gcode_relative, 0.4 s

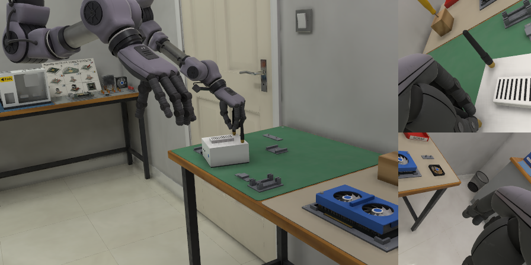R 400 -300 303, 0 0 -100, 100 0 0, 96, tips 15 -12 123, 26 105 124, 5 106 125, -16 106 122, -40 102 103. L 207 341 103, 4 4 -100, -99 10 -3, 4, tips 16 -36 124, 21 -55 125, 5 -55 125, -12 -43 56, -28 -40 50. Base. Camera 885 -922 475, -53 81 -26, 85 53 -7

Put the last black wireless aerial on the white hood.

T2 G91 G1 X-1.4 Y-0.4 Z-0.1 A-0.2 B0.2 C-28.5 S0.0
